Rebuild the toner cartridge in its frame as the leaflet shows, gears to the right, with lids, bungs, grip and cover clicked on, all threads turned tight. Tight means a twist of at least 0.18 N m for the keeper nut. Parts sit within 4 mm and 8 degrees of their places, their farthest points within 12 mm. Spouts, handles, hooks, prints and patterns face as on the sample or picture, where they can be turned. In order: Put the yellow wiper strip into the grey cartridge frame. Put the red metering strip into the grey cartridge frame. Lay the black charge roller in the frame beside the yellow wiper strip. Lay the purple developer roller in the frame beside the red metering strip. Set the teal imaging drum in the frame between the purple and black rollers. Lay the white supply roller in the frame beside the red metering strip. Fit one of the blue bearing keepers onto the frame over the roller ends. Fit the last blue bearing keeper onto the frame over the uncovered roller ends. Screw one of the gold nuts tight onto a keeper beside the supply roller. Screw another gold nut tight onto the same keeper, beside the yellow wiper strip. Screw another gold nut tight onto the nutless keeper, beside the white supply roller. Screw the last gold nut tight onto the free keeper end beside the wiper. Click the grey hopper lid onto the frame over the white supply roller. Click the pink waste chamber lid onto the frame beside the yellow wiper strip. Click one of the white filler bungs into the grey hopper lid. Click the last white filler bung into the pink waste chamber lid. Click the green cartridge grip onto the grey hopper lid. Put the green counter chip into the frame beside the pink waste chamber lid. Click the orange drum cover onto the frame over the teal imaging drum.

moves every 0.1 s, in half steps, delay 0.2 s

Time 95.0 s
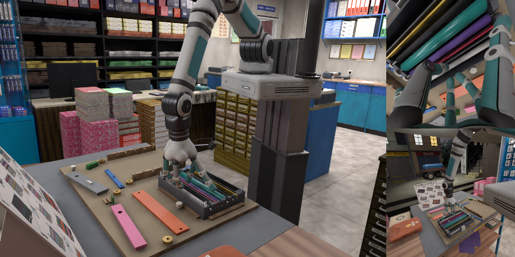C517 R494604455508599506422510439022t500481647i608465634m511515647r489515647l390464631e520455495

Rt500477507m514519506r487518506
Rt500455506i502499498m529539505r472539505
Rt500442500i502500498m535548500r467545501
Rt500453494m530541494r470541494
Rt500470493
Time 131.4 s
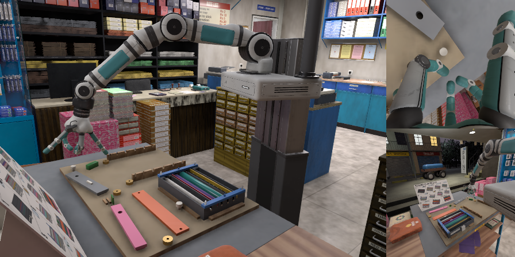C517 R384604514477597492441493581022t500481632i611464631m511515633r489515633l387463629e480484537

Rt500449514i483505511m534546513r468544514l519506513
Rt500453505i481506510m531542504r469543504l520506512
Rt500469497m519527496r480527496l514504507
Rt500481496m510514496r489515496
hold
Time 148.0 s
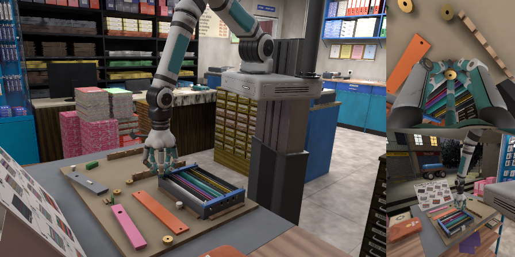C517 R474604476501600500587499549030t500477646i522493646m513519647r487519647l478493646e509451508

hold
Rm500499499r500499499
R502498501500502500500t500503500i497501500m498496499r502496499l503501500
R503498503500506500500t500505500i496502500m497495500r503496500l504501500
R502498504500516500500l504501500
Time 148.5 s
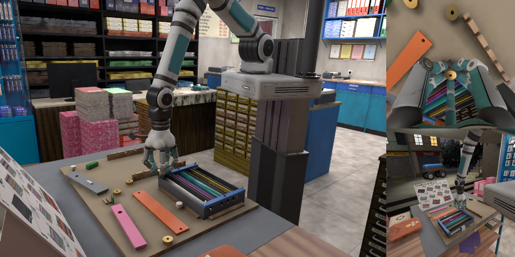C517 R474604475500600500585500552030t500477646i522493646m513519647r487518647l478493646e510451508

R500498503499528502500t500505500i496502500m497496500r503497500l505502500
R500498503499554502500t500499500i495501500m499500500r500500499l501500500
R500498503500582500500t500501500i499500500m498498499r501498499l502500499
R500500503500600500500t500504498i495501497m495493496r504494497l507502497
R502500501500606500500t500509496i490503494m492489493r508489494l512504494
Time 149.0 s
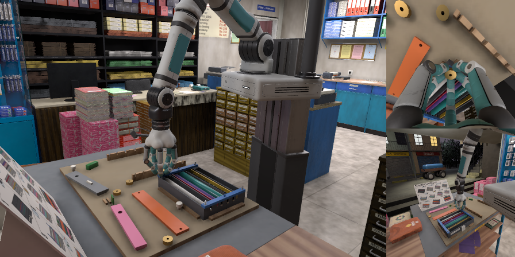C517 R474604475500600500595500531022t500481647i518494647m511515648r489516647l481494648e510451508

R502498501500606500500t500510495i487504492m490487491r510487492l515504492
R500498503500606500500r509488492
R500498503500606500500
R500498503500606500500
R500498503500606500500
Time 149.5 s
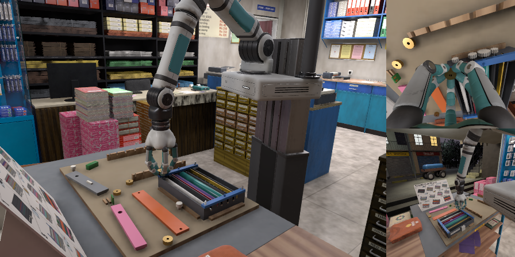C517 R474604475500600500580500440019t500483646i517495646m511514647r490515646l482495647e510451507

R500498503500606500500
R500496503500606500500
R500496503500606500500
R500498503500604500500
R500498503500604500500
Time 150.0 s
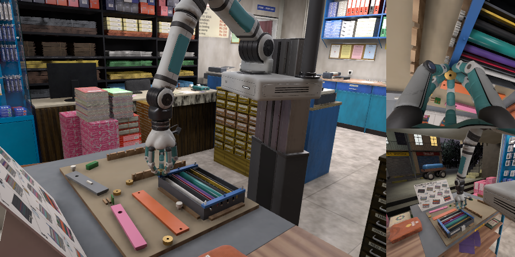C517 R474604475500600500495500400019t500483646i517495646m511513647r490515646l482495647e510451507

R500496503500606500500
R500496503500606500500m489489492r508488493l514503493
R500496503500606500500
R500496503500606500500
R502496504500606500500
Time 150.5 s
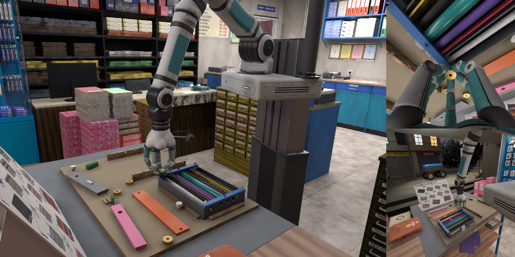C517 R474604475500600500414500448019t500482646i517495646m511513647r490514646l482495647e509451507

R502496504500606500500
R502498504500606500500
R502496504500606500500
R502496504500606500500
R500498503500606500500
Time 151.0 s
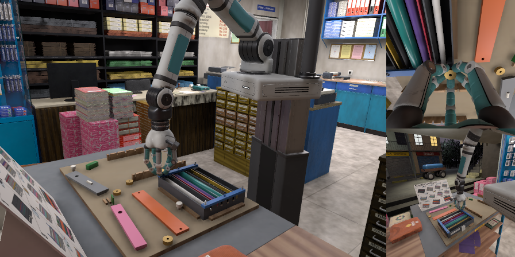C517 R474604475501600500410501543019t500482646i517495646m511513647r490514647l482494647e509451508

R500496503502606501500
R500496503502606501500i488503494m489490492r509489492l514503492
R502496501499606502500
R502496501499606502500
R500496503500606500500
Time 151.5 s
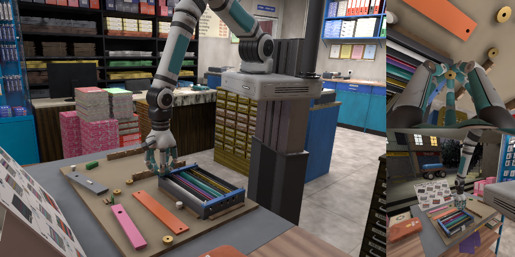C517 R474604476500600501485500599019t500482647i517494646m510513647r490514647l482494647e509451507

R500496503500592500500
R502496501500554500500
hold
hold
hold
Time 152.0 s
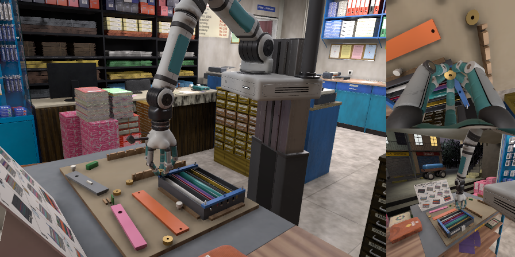C517 R474604476500600500562500578019t500482647i517494646m510514647r490514647l482494647e509451508

hold
R500496503500496500500t500507496i493502496m493493495r506492495l509503495
R500496503500490500500t500502499i498500499m498498499r501498499l502501499
R502496501499480502500t500499500i501500500m501500500r500501500l499500500
R502496501499464502500m501500500
R502496501500434500500t500499500i501499500m500500499r500500499
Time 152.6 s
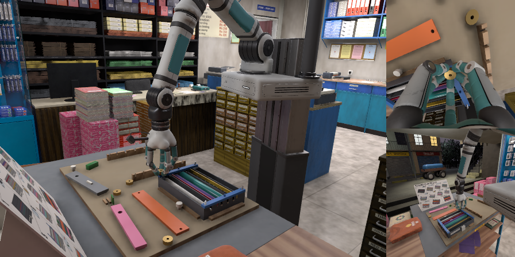C517 R474604476500600500560500580020t500482646i517495646m510514647r489514647l481494647e509451507

R502496501500408500500t500499499m500501499r500500499l499499499
R500498503500398500500t500496499i503498499m502503499r498502499l497499499
R500498503500396500500t500497500r498503500l497499500
R500498503500394500500i502499500r499503500l498499501
R502498504500394500500
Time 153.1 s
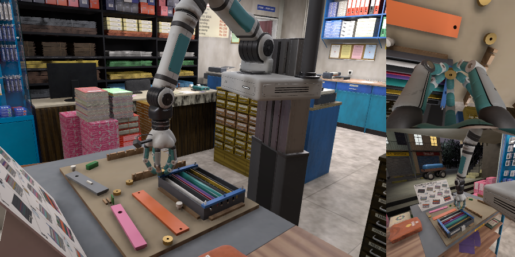C517 R474604475500600500500500600025t500479646i519494646m512516647r487516647l480493646e510451507

R503498503500394500500
R502498501500394500500
R502498501500394500500
R502498504500394500500
R502498504500394500500
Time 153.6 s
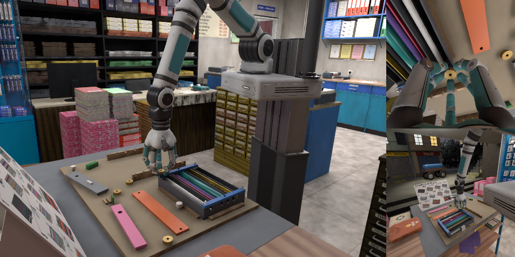C517 R474604475500600500423500563030t500477646i522493646m513518646r486519647l478492647e510451507

R500498503500394500500
R500498503500394500500
R502498501500394500500
R502498501500394500500
R502498501500394500500
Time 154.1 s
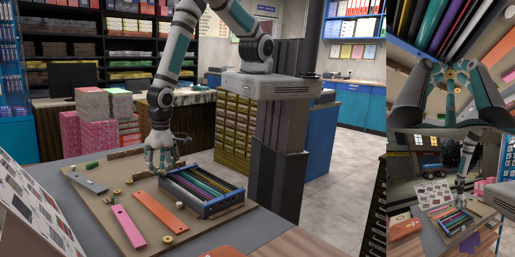C517 R474604475500600500408500461030t500477646i521493646m514518646r486519647l478492647e510451508

R502498504500394500500
R502498504500394500500
R500498503500394500500
R502498501500394500500
R502498501500394500500
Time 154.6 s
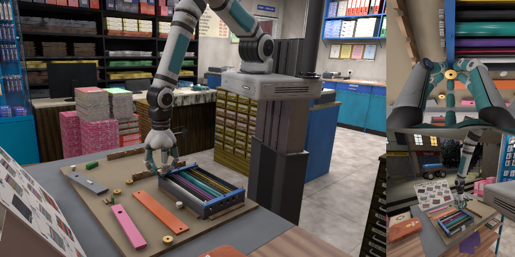C517 R474604475500600500481500402030t500477646i521493646m514518646r486519647l478492647e510451508

R502498501500394500500
R500498503500396500500
R500498503499396502500
R500498503499394502500
R503498503500394500500
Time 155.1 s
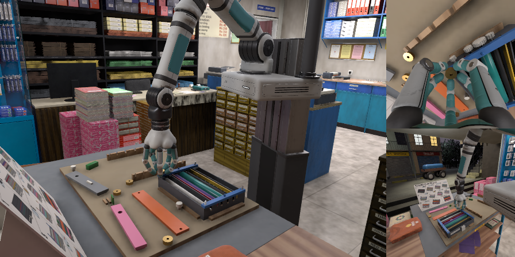C517 R474604475500600500571500429030t500477646i521493646m514518646r486519647l478492647e509451507

R503498503500394500500
R502498501500394500500
R500496503500394500500
R500498503500422500500
R500498503500464500500
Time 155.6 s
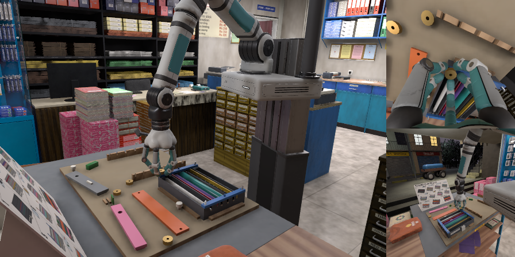C517 R474604475500600500598500520030t500477646i521493646m514518646r486519647l478492647e510451507

hold
hold
R503498503499504502500t500502500i499501500m499499500r501498500l503501499
R503498503499510502500t500505500i496502500m497497500r503496500l506502499
R502500501500522500500r503496500
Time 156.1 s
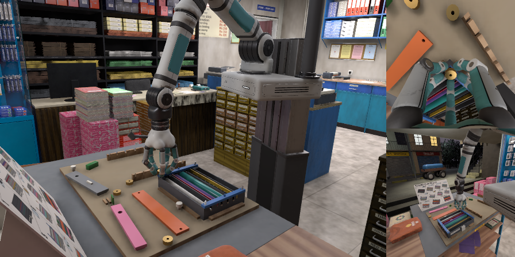C517 R474604475500600500585500553030t500477646i521493646m514518646r486519647l478492647e510451507

R500500503500536500500t500505500i496501500m497496500r503496500l505502500
R500500503500564500500t500505500i495501500m500499500r503496500l499500500
R500500503500590500500t500502499i497501498m498497498r502497498l503501498
R502500504500604500500t500506496i490503494m493491494r507491494l511503494
R503500503500606500500t500511493i484505490m489486490r510486489l517505490
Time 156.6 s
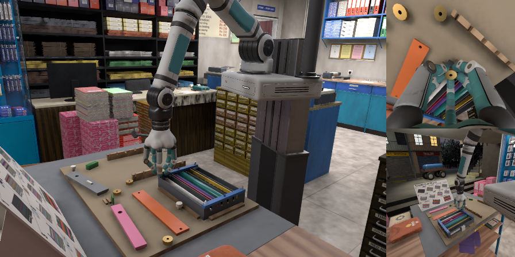C517 R474604475500600500597500525022t500482647i518494647m512516647r489516648l482494647e510451507

R502498501500606500500t500512493i483506490m488485490r511485489l518506490
R502498501500606500500
R502498501499606502500m488487490
R502496501499606502500
R502496501500606500500r510486490
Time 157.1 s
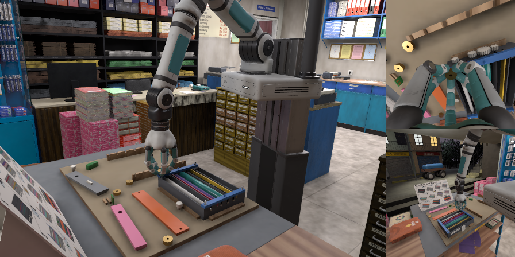C517 R474604475500600500576500435019t500483646i517495646m512514646r490514646l484494646e509451507

R502498501500606500500
R502498501500606500500
R500496500499606502500
R499496502499606502500
R499496502498606499500
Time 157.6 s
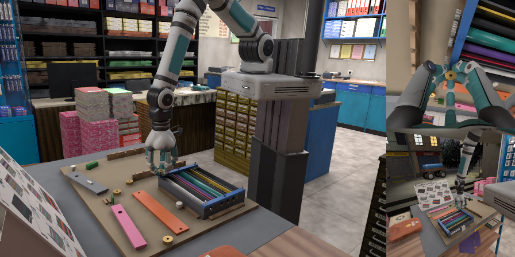C517 R474604476500600500488500401019t500483646i517495646m511514646r490514646l484494646e510451507

R499496502498606499500i484505490l516508490
R499496502500606500500
R499496502499604502500
R499496502499606502500
R499496502500606500500
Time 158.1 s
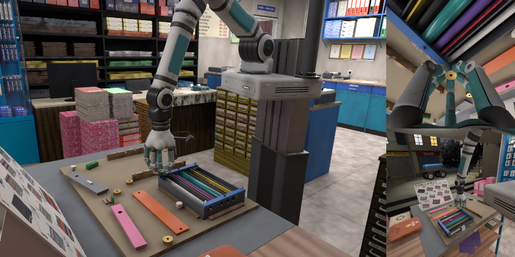C517 R474604475501600500411501455019t500483646i517495646m511514646r490514646l484494646e509451507

R499496502500606500500
R499496502500606500500
R499496502499606502500
R500496503499606502500i484504491m488488491
R500496503500606500500
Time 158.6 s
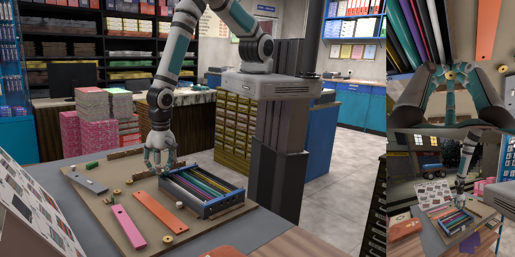C517 R474604475501600500413500549019t500483646i517495646m511514646r490514646l483494646e509451507

R500496503500606500500
R500496503500606500500
R500496503500606500500
R500496503500606500500
R500496503500604500500
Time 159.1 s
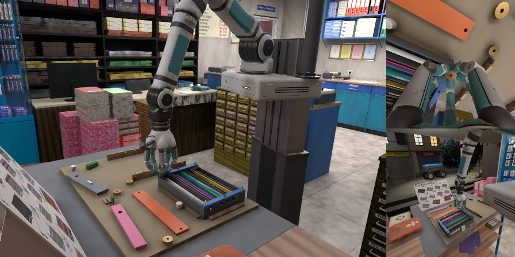C517 R474604475500600500493500600019t500483646i517494646m511514646r490514646l483494646e509451507

R500496503500578500500
R500496503500536500500
hold
hold
R502496504500496500500t500508496i489503494m491492494r507489494l511506494
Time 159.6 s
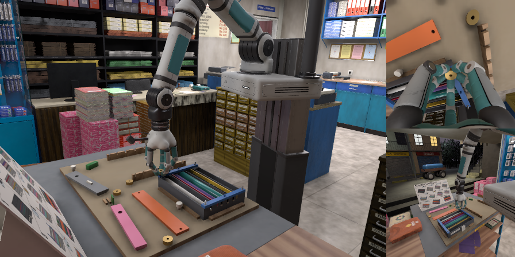C517 R474604475500600500562500578019t500483646i516495646m511514646r489514646l483494646e509451507

R502496504500490500500t500502498i497501498m497497498r502497498l503502498
R502496504500480500500t500499500i501500500m501500500r500501500l499500500
R503496503500464500500m501500500
R502496501500434500500m501501500r500501500
R500496503499408502500t500500499i500500499l500500499
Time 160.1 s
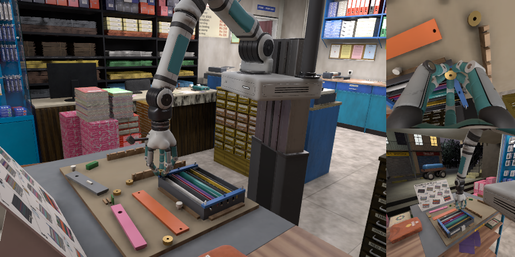C517 R474604475500600500556500583022t500482646i518494646m511515646r488515647l482494646e509451508

R502498504499398502500t500497499i502499499m501502499r499502499l498500499
R502498504500396500500r499502499l498500499
R502498501500394500500t500498500i502499500m501501500l498500499
R502498501500394500500l499500500
R502498501500394500500t500499501i501499501m500501501l499500501
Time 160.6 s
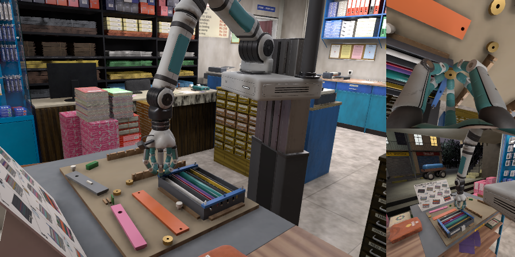C517 R474604476500600500480500598026t500479646i520494645m513517646r488517646l480493646e509451508

R500498503500396500500
R500498503500396500500t500499501r500501501
R502498504500394500500
R503498503500394500500i501500500
R502498501500394500500
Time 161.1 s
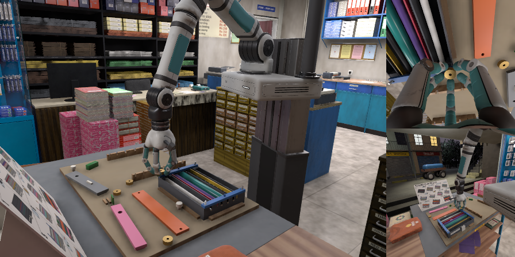C517 R474604475500600500408500538029t500478647i521493646m513518647r487518646l478493646e510451507

R502498501498394499500
R500498503498396499500
R500498503500396500500
R500498503499394502500
R502498501500394500500
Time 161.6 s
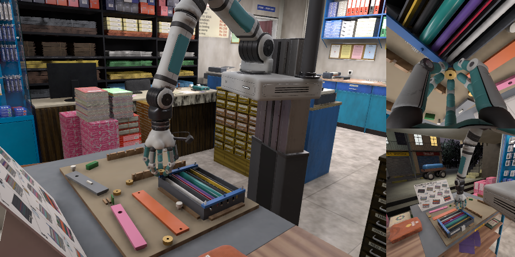C517 R474604475500600500417500445030t500477647i522493646m513518647r487519647l478493646e509451508

R502496501500394500500
R503498503500394500500
R502498504500394500500
R500498503500394500500
R500498503499396502500
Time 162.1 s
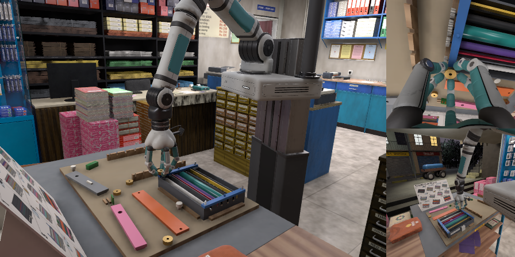C517 R474604475500600500500500400030t500477647i522493646m513518647r487519647l478493646e510451507

R502498501499396502500
R502498501500394500500
R502498501500394500500
R502498504500394500500
R502496504500396500500
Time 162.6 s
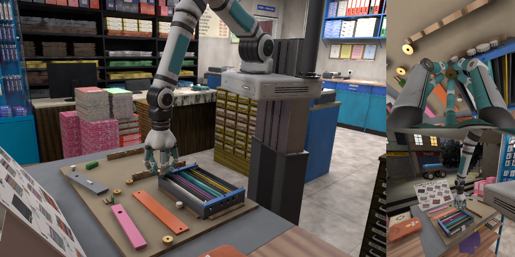C517 R474604475500600500583500444030t500477647i522493646m513518647r487519647l478493646e510451507

R500496503500396500500
R502498501500394500500
R502500501500420500500
R500498503500464500500
hold
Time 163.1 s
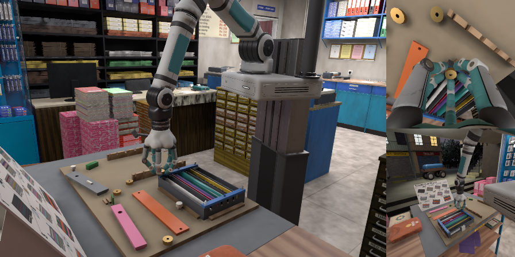C517 R474604475500600500593500537030t500477647i522493646m513518647r487519647l478493646e510451507

hold
R503498503t500501500r500499500
R503498503497504500500t500504500i497501500m498497500r502496500l503501500
R502500501499510502500t500506500i496501500m497496500r503495500l504502500
R500500503500522500500t500506500m497496500r503495500l505502500
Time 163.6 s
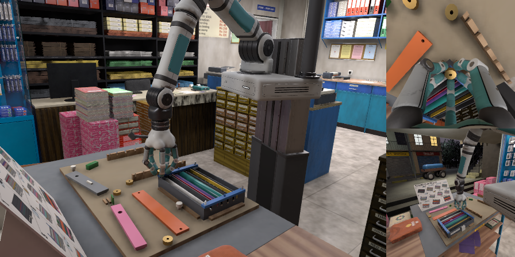C517 R474604475500600500586500551029t500478647i522493646m513518647r487519647l478493646e510451507

R502500501500536500500i496501500m500499500r504495500l505502500
R500500503500564500500t500500499i496502500r500499499l503501500
R502500504500590500500i496502500m500500499l500500499
R502500504500604500500t500507497i495502498m495494497r505492496l506502497
R502500501500606500500t500512495i490504493m491488493r510486492l513504493
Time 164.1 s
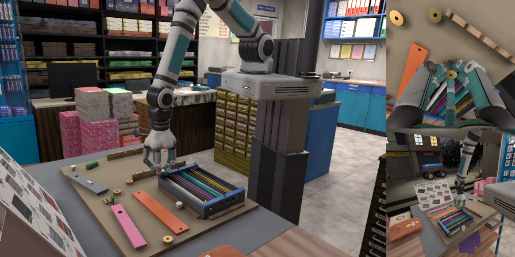C517 R474604475500600500599500515023t500481647i518494647m513517647r489516648l482495647e510451507

R502498501500606500500t500516492i484505489m488483489r513481488l520506489
R502498501500606500500i483505489m488484489l518506489
R503498503500604500500r512483488
R503498503500604500500r511483489
R502498501500606500500l517507490
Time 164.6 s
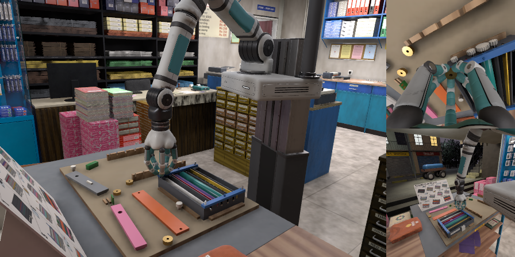C517 R474604475500600500568500427019t500483647i517494646m511515646r490514647l484494646e509451507

R502498501500606500500
R502498501500606500500
R502498501500606500500
R502498501499606502500
R502498501499606502500
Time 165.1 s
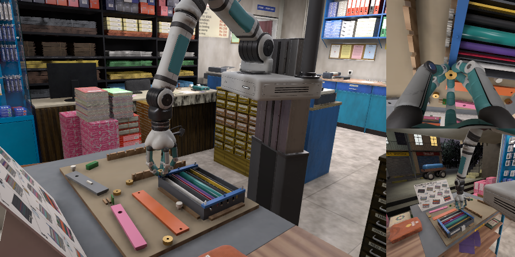C517 R474604476500600500477500403019t500483647i517494646m511515646r490514647l484494646e509451507

R502498501500604500500
R500498500498604499500
R500498500498606499500
R500496503500606500500
R499498502500606500500m489485490l517508489
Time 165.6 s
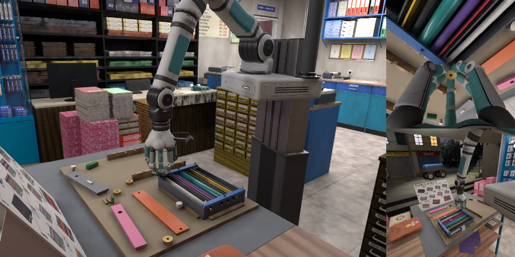C517 R474604476500600500407500464020t500483647i517494646m511515646r490514647l484494646e509451507

R500498500499606502500
R499496502499606502500
R499496502500606500500
R499498502500606500500
R500498503499604502500
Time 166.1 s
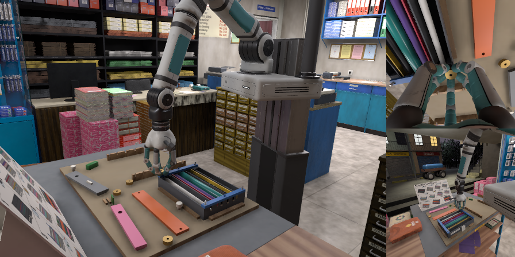C517 R474604475500600500418500558020t500483647i517494646m511515646r490514647l484494646e509451507

R500496503499604502500
R500496503500606500500
R500498503500606500500t500514493i485504491m490486491r509484490l515507491
R500496503500606500500t500515492i483505490m489485490r510482489l516508490
R500496503499606502500
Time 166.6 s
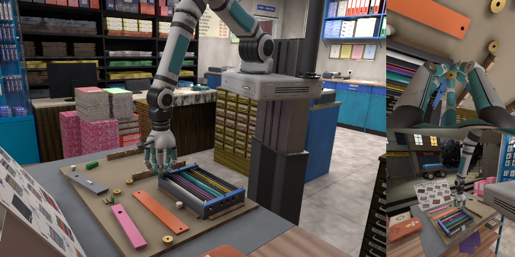C517 R474604475500600500502500600020t500483647i517494646m511515647r491515647l484495646e509451507

R500498503499578502500t500513494i486506492m490488492r507484491l514505492
R500498503500536500500t500515492i486508491m487488491r506480489l517503490
Rt500513493i489510492m487491492r503480490l516500491
Rt500514492i487511491m485490491r503478489l518499490
Ri486509491m487488491r505479489l518501491
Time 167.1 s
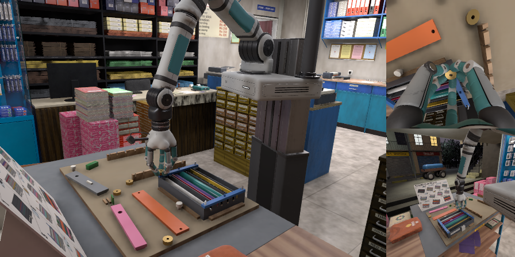C517 R474604475501600500562500579019t500483647i515491646m513513646r494517647l483498646e509451507

Rt500507497i493505496m493495496r503490496l509500496
R502496504499494502500t500501500i500499500m501500500r501500500l500501500
R502496504499484502500t500499500r500501500l500501500
R502498504500472500500i501500499m501500499l499500499
R502498504502448501500t500500499i501500499m500500499r500501499
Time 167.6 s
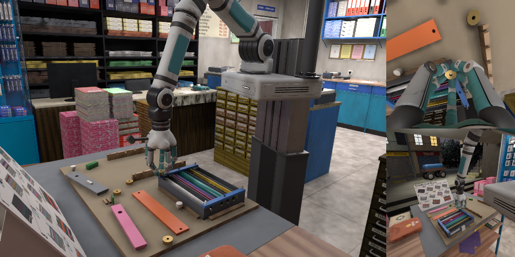C517 R474604475500600499559500581022t500482648i516491646m514514647r493517648l482497647e509451508

R502498504502420501500t500499499i501500499m501501499r500501499l499500499
R502498504500404500500t500495499i505499500m503504500r497504499l496500499
R502498504500400500500t500495499i506500501m501504501r495503500l496498500
R502498501500398500500t500497500i506501501m499503501r495501500l497497500
R502498501500398500500i503502501r497499500l500497500
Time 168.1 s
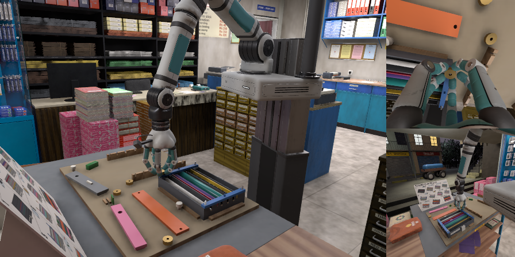C517 R474604476500600500499500600028t500478647i519490645m516516646r491520647l479496646e510451507

R502498501500398500500t500501500i500502501
R500498503498398499500r499499500
R500498503498398499500
R500498503500398500500r500499500
R502498501500398500500
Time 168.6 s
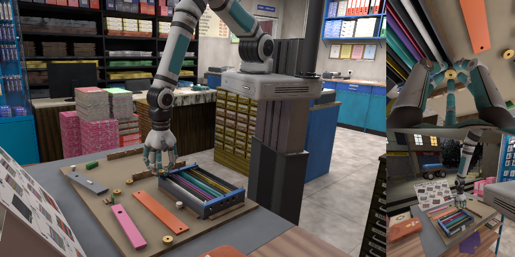C517 R474604476500600500418500557031t500477647i523493647m514518647r486520647l478493646e510451507

R502498501500398500500
R502498504500424500500
R502496504500466500500
R502496501
R502498501
